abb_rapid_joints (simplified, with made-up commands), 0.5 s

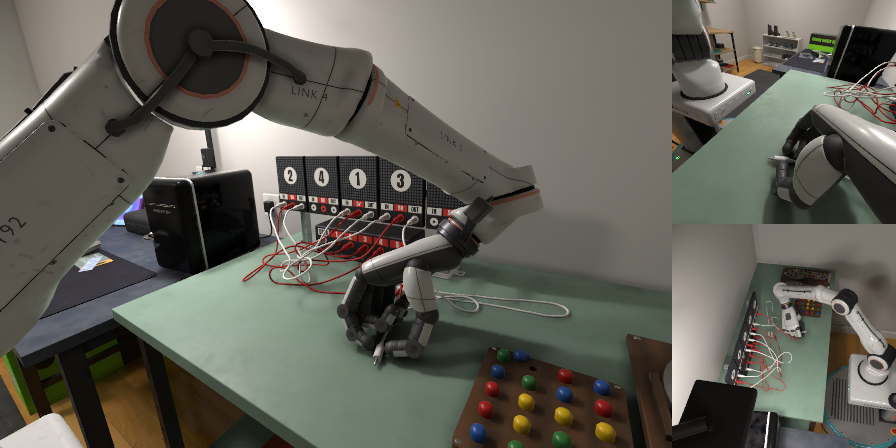R joints 27 41 77 -115 -131 113, 480 -188 781, -48 -4 -88, -8 100 0, 6, tips 24 47 154, 25 86 156, 9 62 105, -14 57 94, -30 55 85. Torso joints 328. Base. Camera 131 -386 1097, 77 58 -28, 59 -81 -6
MoveAbsJ [27.5,41.0,76.7,-114.8,-130.6,112.7], v10, fine, tool0;
g_MoveTo 5.5;
Set_thumb [24.3,46.9,154.5];
Set_index [25.4,85.7,156.5];
Set_middle [8.8,61.7,105.4];
Set_ring [-13.8,57.3,93.8];
Set_little [-29.9,55.5,84.6];
Set_torso [327.9];
Set_base [0.0,0.0,0.0];

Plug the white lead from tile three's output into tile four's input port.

MoveAbsJ [27.5,41.4,76.9,-115.6,-129.5,111.7], v20, fine, tool0;
g_MoveTo 0.2;
Set_thumb [24.0,51.4,154.9];
Set_index [25.5,81.4,156.9];
Set_middle [8.7,61.7,105.5];
Set_ring [-13.9,57.4,93.0];
Set_little [-29.4,54.9,83.7];
